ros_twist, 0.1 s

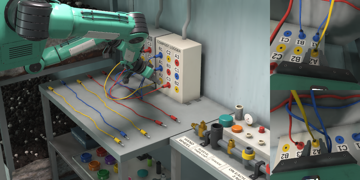R 736 46 928, 70 1 -71, -2 100 0, 28. L 736 262 994, 70 2 -71, -2 100 1, 27. Base. Camera -374 -1595 1800, 47 78 -42, 85 -53 -3

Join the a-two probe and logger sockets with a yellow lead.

right_twist: {linear: {x: -0.008, y: -0.001, z: 0.009}, angular: {x: 0.00, y: 0.00, z: 0.00}}
right_gripper: {position: 0.031}
left_twist: {linear: {x: -0.010, y: 0.003, z: 0.009}, angular: {x: 0.00, y: 0.00, z: 0.00}}
left_gripper: {position: 0.032}
cmd_vel: {linear: {x: 0.000, y: 0.000}, angular: {z: 0.00}}
